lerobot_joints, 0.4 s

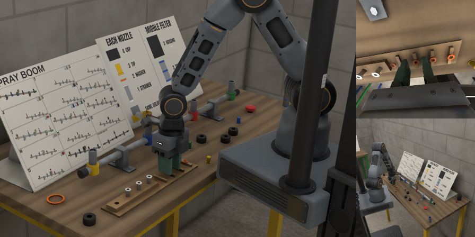R joints -54 29 127 0 25 41, 269 283 34, 0 0 -100, 22 -97 0, 29. Torso joints 531. Base. Camera -771 1222 798, 67 -62 -41, -66 -75 5
{"j1.pos": -53.5, "j2.pos": 28.5, "j3.pos": 127.1, "j4.pos": -0.2, "j5.pos": 24.7, "j6.pos": 40.9, "grip.pos": 31, "t1.pos": 531.4, "forward.pos": 0.0, "left.pos": 0.0, "turn_left.pos": 0.0}

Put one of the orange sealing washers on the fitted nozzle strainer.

{"j1.pos": -53.4, "j2.pos": 29.5, "j3.pos": 127.2, "j4.pos": -0.2, "j5.pos": 23.6, "j6.pos": 40.7, "grip.pos": 31, "t1.pos": 531.5, "forward.pos": 0.0, "left.pos": 0.0, "turn_left.pos": 0.0}
